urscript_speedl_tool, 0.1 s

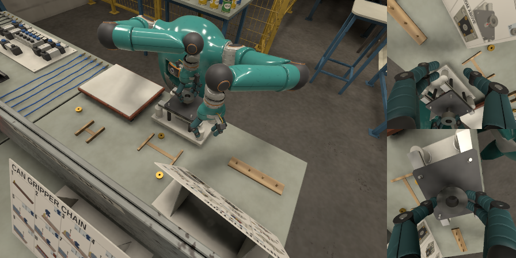R 24 587 635, -2 100 -1, 72 2 69, 49, tips 0 -33 145, 12 33 146, -12 33 146. L 93 554 422, 0 100 0, -95 0 -30, 46, tips 0 32 145, 12 -31 146, -12 -31 147. Base. Camera 765, 7 79 61, 100 -8 0

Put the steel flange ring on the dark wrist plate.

speedl(in_tool([-0.004, -0.007, 0.009, -0.08, 0.03, -0.01]), a=5) # right
rq_move(186) # right
set_thumb([0.000, 0.000, 0.000]) # right
set_index([0.000, 0.000, 0.000]) # right
set_middle([0.000, 0.000, 0.000]) # right
speedl(in_tool([0.000, 0.000, 0.000, 0.00, 0.00, 0.00]), a=5) # left
rq_move(163) # left
set_thumb([0.000, 0.000, 0.000]) # left
set_index([0.000, 0.000, 0.000]) # left
set_middle([0.000, 0.000, 0.000]) # left
set_base([0.000, 0.000, 0.00])
